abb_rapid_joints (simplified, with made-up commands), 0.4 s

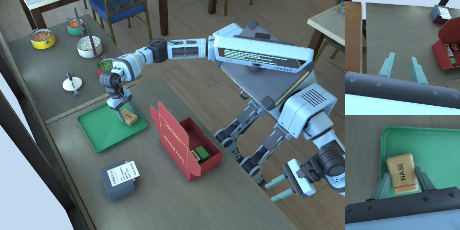R joints 121 40 -78 62 -79 95 -84, 635 -297 37, -11 30 -95, 95 30 -1, 58. L joints 35 70 46 130 -89 89 12, 437 418 225, 72 -26 -64, -33 -94 1, 35. Torso joints 266. Base. Camera 934 620 1175, -33 -54 -78, -84 54 -2
T_ROB_R: MoveAbsJ [120.8,39.8,-77.9,62.0,-78.9,95.3,-84.3], v10, fine, tool0;
T_ROB_R: g_MoveTo 57.8;
T_ROB_L: MoveAbsJ [35.4,69.8,45.8,129.8,-89.5,88.5,12.1], v10, fine, tool0;
T_ROB_L: g_MoveTo 35.4;
Set_torso [265.8];
Set_base [0.0,0.0,0.0];

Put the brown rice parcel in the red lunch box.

T_ROB_R: MoveAbsJ [123.3,39.4,-77.2,61.1,-78.3,98.1,-83.8], v30, fine, tool0;
T_ROB_R: g_MoveTo 53.8;
T_ROB_L: MoveAbsJ [35.4,69.7,45.9,129.8,-89.5,88.6,12.1], v10, fine, tool0;
Set_base [0.0,-0.1,0.0];
